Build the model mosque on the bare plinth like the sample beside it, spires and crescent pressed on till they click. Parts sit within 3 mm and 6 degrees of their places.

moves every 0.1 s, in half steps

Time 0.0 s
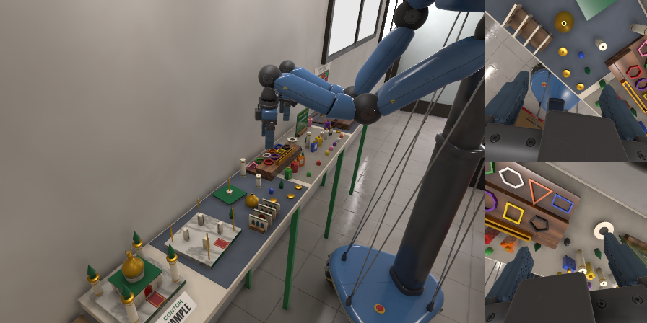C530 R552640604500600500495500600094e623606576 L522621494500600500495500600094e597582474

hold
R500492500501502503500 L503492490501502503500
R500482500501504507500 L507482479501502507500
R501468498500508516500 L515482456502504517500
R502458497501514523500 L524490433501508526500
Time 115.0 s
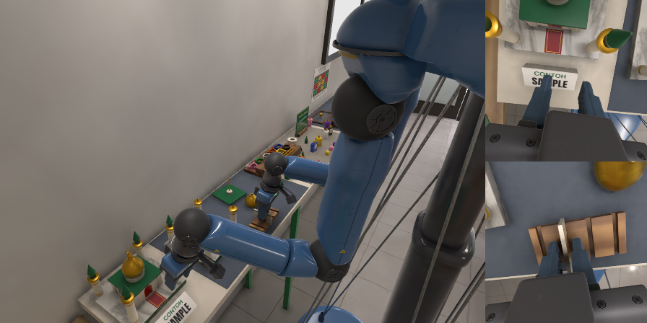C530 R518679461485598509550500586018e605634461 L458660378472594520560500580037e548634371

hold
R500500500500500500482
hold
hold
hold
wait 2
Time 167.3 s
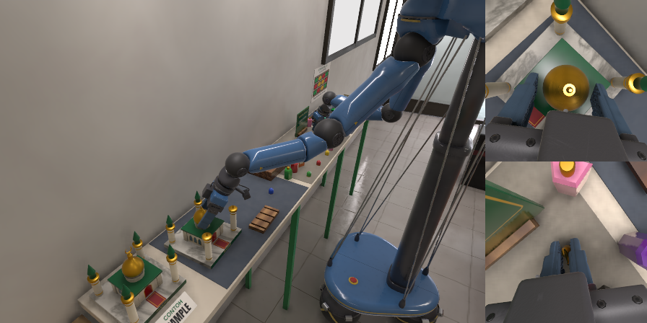C530 R608686663484594530588500548013e681633597 L467664441449586498494500600071e570602472

R500464500502490501500 L502454501500500500463
R500452500503478502500 L503424502
R499444497505466503500 L509410512500504500500
R500442496505462503500 L527434545500510500500
R501446494504462505500 L548472577500516500500
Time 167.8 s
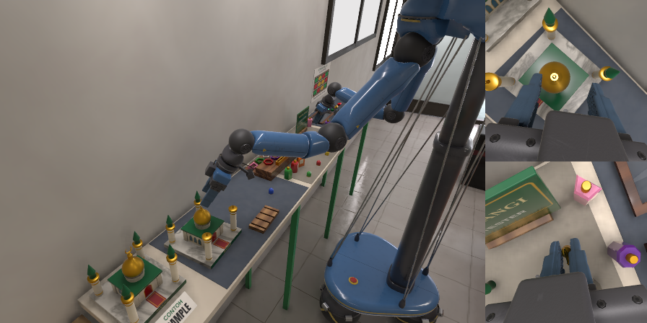C530 R608673662475593528574500567013e684633596 L470647446449586499498500600062e574607474

R503450490504464505500 L558494592500518500500
R508452486504464505500 L559500595500520500500
R512458479503462506500 L560502598500522500500
R516464472503462506500 L560502598501522498500
R523478463503462506500 L559502595501524498500
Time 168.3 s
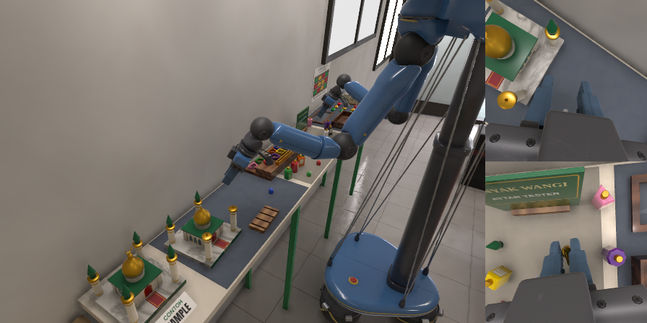C530 R611660656460589519542499591013e688634593 L487646474450586509519500598034e589621485

R528492458503464506500 L559502595500524500500
R529498461502470505500 L561502596500524500500
R526498466502474505500 L561500596501526498500
R519500474501482503500 L560500598501526498500
R512500482499490502500 L560502598501526498500
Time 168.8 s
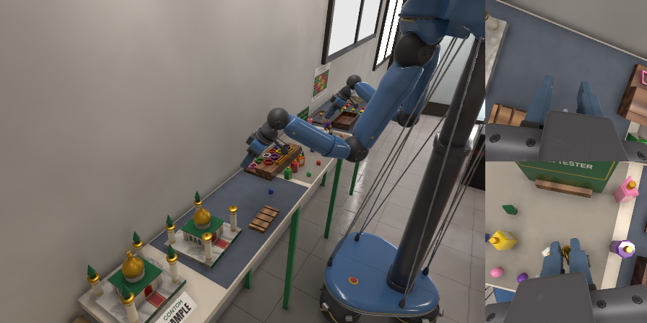C530 R618659647452587510520499598013e696634585 L504646500454586520541500591034e602628494

R506500490499494502500 L561502596500528500500
R501500498500498500500 L561502596500528500500
L559500595503526499500
L560500593503528499500
L562502594500528500500
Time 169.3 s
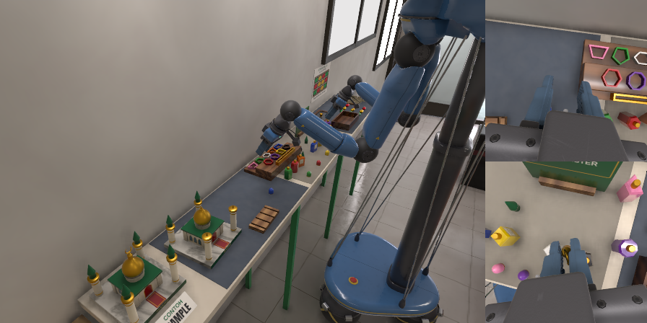C530 R618659646452587509518500598013e697634584 L521646526460586532563500578034e614632499

L562500594500528500500
L560498593501528498500
L560500593501528498500
L562500594500528500500
L562500594500528500500
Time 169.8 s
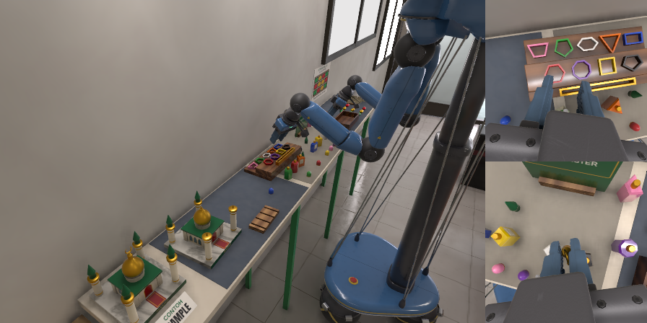C530 R618659646452587509518500598013e697634584 L538646552470587540581501559034e621633502

L562500594501526498500
L561500591501526498500
L561500591500528500500
L560500593502526501500
L560498593503526499500
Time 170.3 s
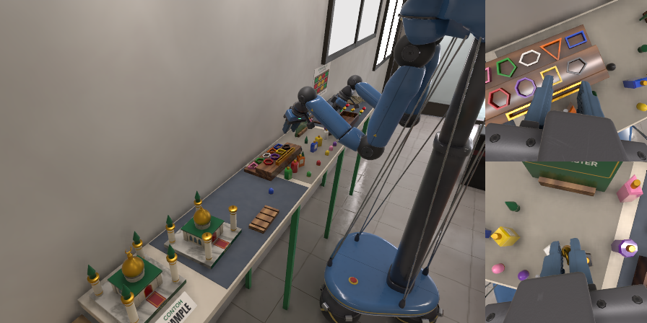C530 R618659646452587509518499598013e697634584 L554646575480587546592501539034e622633506

L563498592501526498500
L563500592501526498500
L560500593500524500500
L560502593500524500500
L559508590501524498500
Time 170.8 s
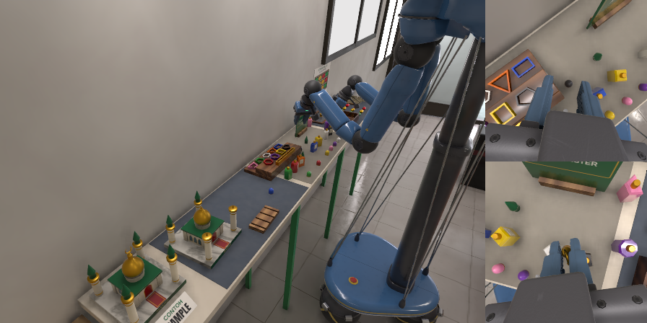C530 R618659646452587509518499598013e697634584 L573647603493587549599500514034e620631516

L559522588501522498500
L557536582502520501500
L550554571502520501500
L539570558500520500500
L523574536500516500500
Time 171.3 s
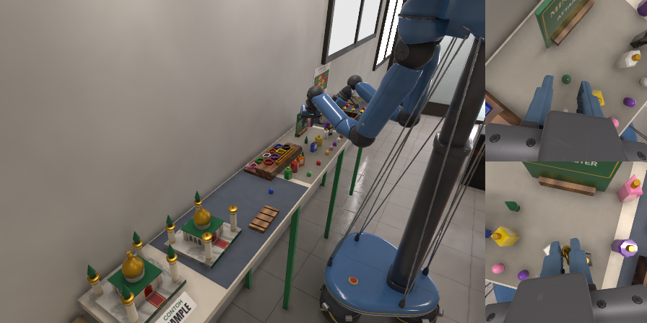C530 R618659646452587509518500598013e697634584 L586659622502587549600500496034e620629524

L513566518503512499500
L505550507501508498500
L500534500500504500500
L498516499
hold
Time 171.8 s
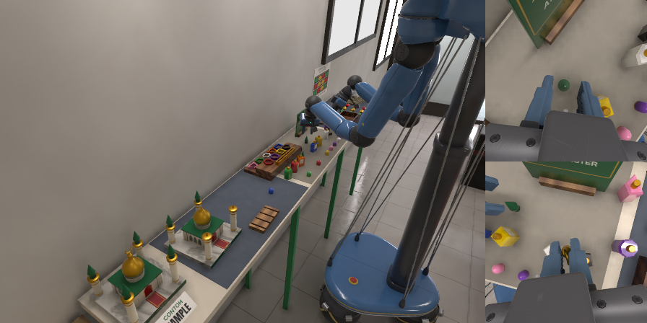C530 R618659646452587509518500598013e697634584 L588671624505587549599500489034e621629524

hold
L500518500500502500500
L501540498
L501552498
L500554500
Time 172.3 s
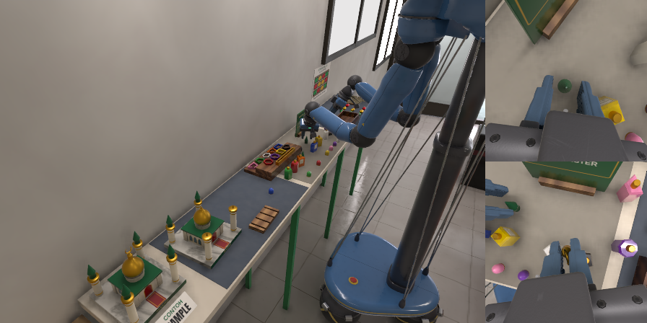C530 R618659646452587509518500598013e697634584 L588678624506587549599500488034e621629524

L500542500
L500526500
hold
L501502498
hold
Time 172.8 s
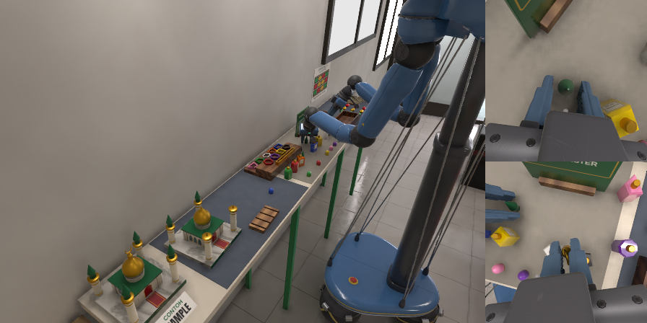C530 R618659646452587509518500598013e697634584 L588685624506587549599500488034e621629524

L500500500500500500466
hold
hold
hold
hold
hold
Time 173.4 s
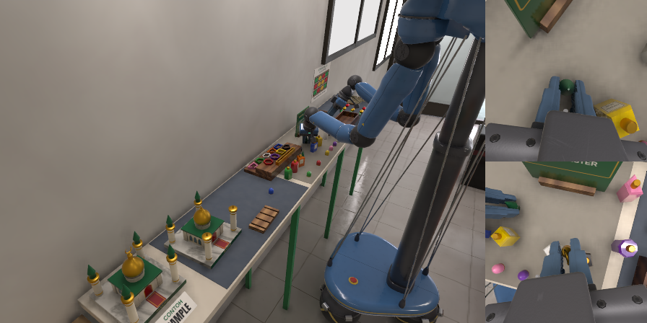C530 R618659646452587509518500598013e697634584 L588685624506587549599500488019e621629524

R500490500 L500486500
R499472497 L498464499503498499500
R492450489 L497438494503494499500
R480432475 L491412488504492500500
R465436455 L483398477505490498500
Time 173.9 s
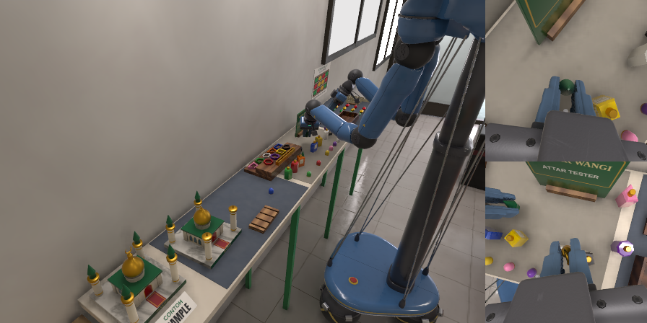C530 R616649644452587510518499598013e694634587 L587672623504586552600501492019e622630522

R450462438 L475400463505488498500
R448486434 L465410448505486498500
R453496444 L456424434507486499500
R466498458 L451440424507486499500
R479500472 L447454415506484501500
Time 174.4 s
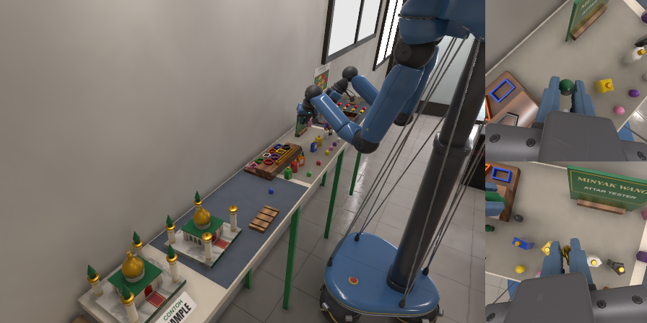C530 R604644628452587509518499598013e691634589 L576649608497582557600500505019e622632515

R490500485 L445468410506484501500
L444480404508484502500
L444488403508484502500
L447494402508482502500
L451498399506482501500
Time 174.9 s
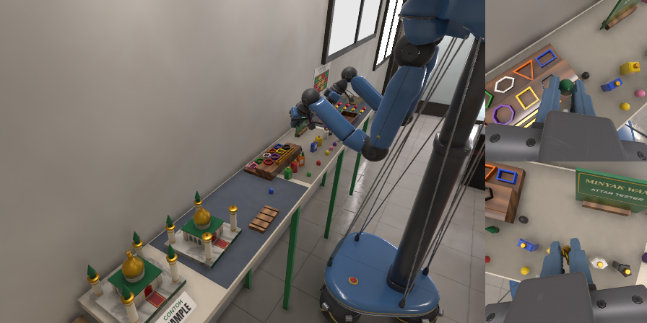C530 R602644627452587509518500598013e691634589 L561643582487577562598500521019e627634503

L453500396506484501500
L456500395508484502500
L460500395507484504500
R500500500502500501500 L463500394505484503500
L465500394506484501500
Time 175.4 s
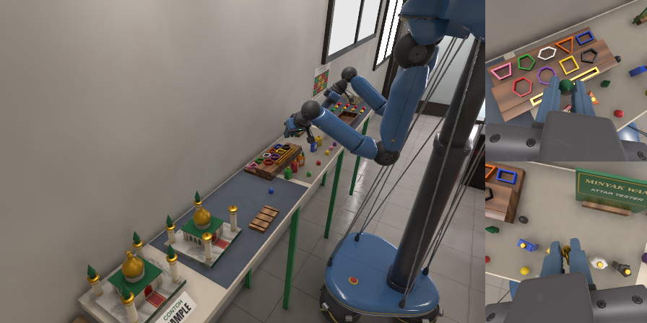C530 R602644627452587509518499598013e691634589 L550643553476573564594500535019e634634497

L469500391505484503500
L469500391505484503500
L472500390505486503500
L475500390505486503500
L475502390505488503500
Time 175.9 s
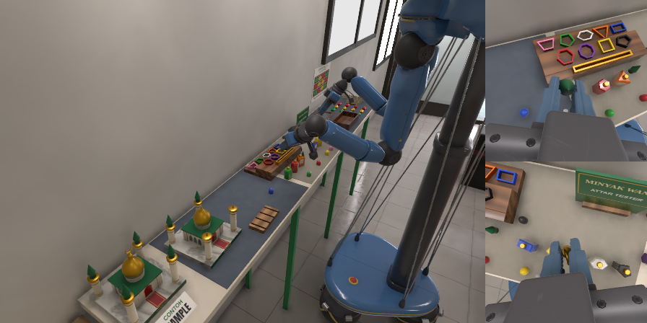C530 R602644627451587510518499598013e691634589 L542642523465568565588500548019e635634497

L476502391505488503500
L481500398503490502500
L484500413502492501500
L486500435502494501500
L490500456501496503500
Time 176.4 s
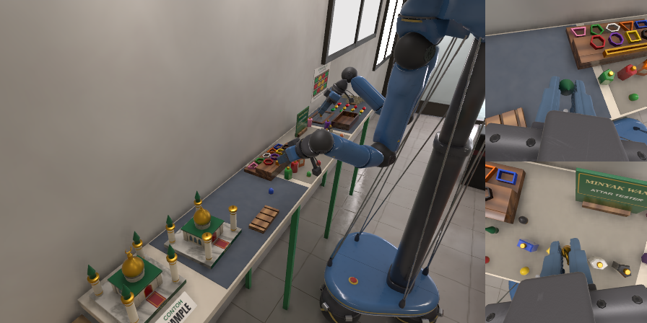C530 R602644627451587510518499598013e691634589 L537642498458565564584500555019e628634494

L496500475
L499500490500498500500
hold
hold
hold
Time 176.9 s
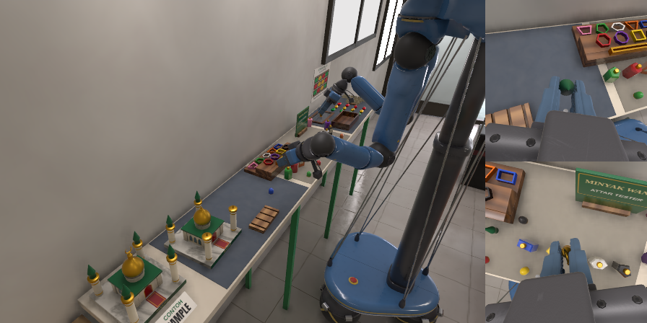C530 R602644627451587510518499598013e691634589 L536642494457564563583500556019e627634493

B500502500
B500505500
B500509500
B500514500
B500519500
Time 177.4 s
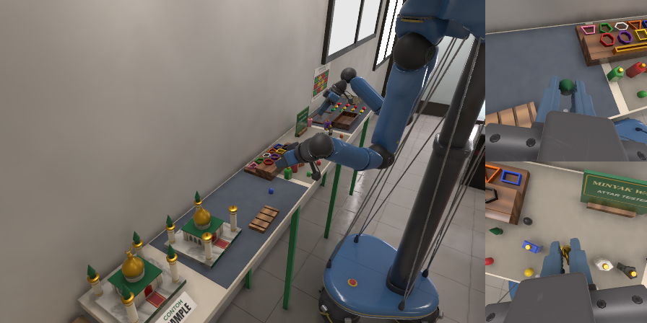C530 R600644623451587510518499598013e689634585 L534642491457564563583500556019e625634490

B500523500
B500527500
B500532501
B500536501
B500539500
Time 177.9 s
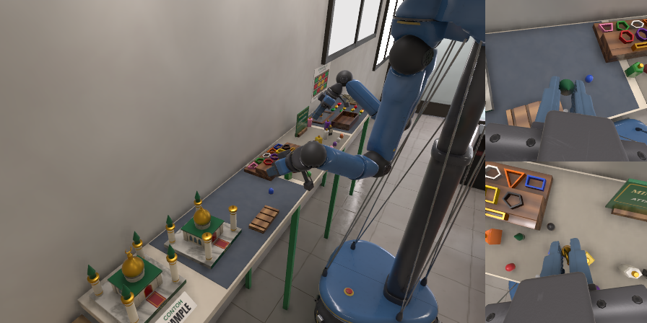C530 R590644608451587510518499598013e680634572 L525642476457564563583500556019e616634476

B500542500
B500546500
B500549500
B500551500
B499552501
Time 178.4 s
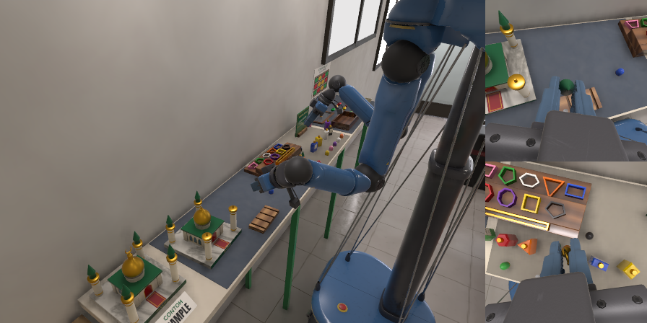C530 R577644589451587510518499598013e666634551 L511642456457564563583500556019e602634455

B499554501
B500556501
B500558500
B500558500
B500558500
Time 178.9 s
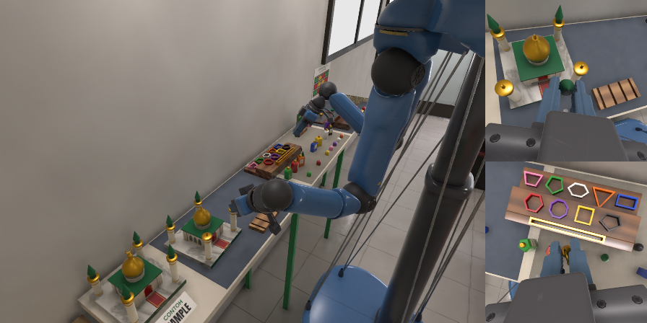C530 R560644562451587510518499598013e649634524 L495642430457564563583500556019e585634428

B500557501
B500557501
B500556500
B500555500
B500553500
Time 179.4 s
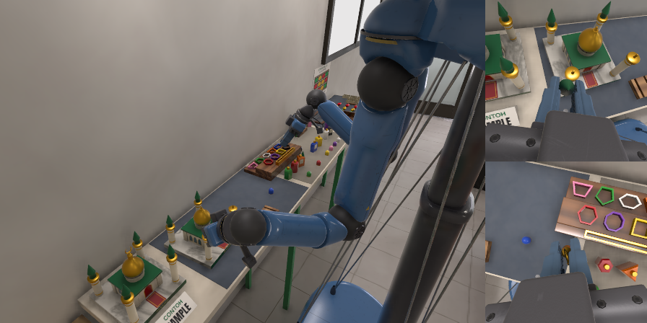C530 R541644533451587510517499598013e632634498 L476642400457564563582500557019e568634402

B500551501
B500548501
B500546500
B500543500
B499539500
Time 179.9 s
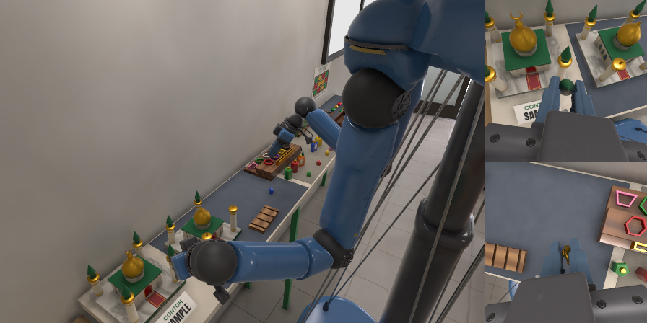C530 R526644511451587509517499598013e617634476 L462643379457564563582500557019e553634380

B499535501
B500531500
B500528500
B500523500
B500519500
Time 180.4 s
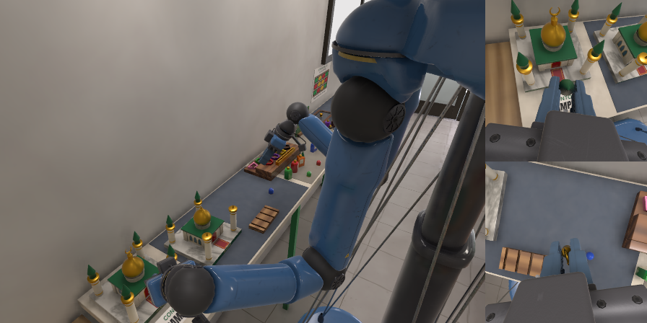C530 R519644499451587510517499599013e608634462 L454643366457564563582500557019e544634366

B500514500
B500510500
hold
hold
hold
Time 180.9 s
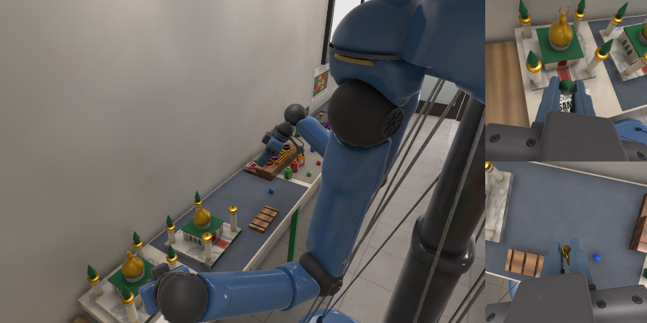C530 R516644495451587510517499599013e606634458 L451643362457564563582500557019e542634362

hold
hold
hold
hold
hold
